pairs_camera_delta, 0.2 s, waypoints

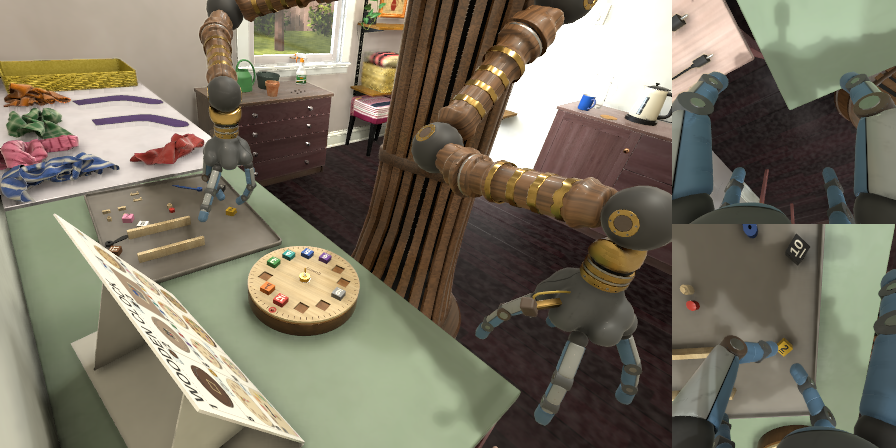R -297 -76 1061, -10 83 54, 97 21 -13, 33, tips 0 -26 179, 146 0 157, 0 26 179, -146 0 158. L 357 228 633, -10 83 54, -86 -35 37, 195, tips 0 110 179, 110 0 179, 0 -110 179, -110 0 179. Base. Camera 603, 10 -83 -54

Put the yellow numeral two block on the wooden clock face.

R: position x=+0 y=+7 z=+5 rotation rx=+0.1 ry=-0.4 rz=-0.3 grip=-1 thumb thumb_x=+0 thumb_y=+1 thumb_z=+0 index index_x=+0 index_y=+0 index_z=+0 middle middle_x=+0 middle_y=-1 middle_z=+0 ring ring_x=+1 ring_y=+0 ring_z=+1 | L: position x=+0 y=+0 z=+0 | base forward=+0 left=+0 turn_left=+0.0
